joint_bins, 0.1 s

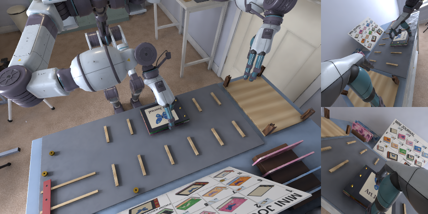R joints 116 25 -83 111 46 -90 80, 726 83 839, -1 0 -100, 100 5 -1, 81, tips 18 -6 153, 30 52 80, 7 139 153. L joints 104 76 -55 93 103 -71 -29, 733 490 941, -1 0 -100, -72 69 0, 119, tips 22 14 152, 30 -130 154, 6 -130 154. Torso joints 290. Base. Camera 1129 -100 1449, -56 23 -80, 41 91 -3

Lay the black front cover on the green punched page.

128 128 128 128 128 128 128 141 128 128 128 128 128 128 128 128 128 128 128 128 128 128 128 128 255 128 128 128 128 128 128 128 128 128 128 128 128 128
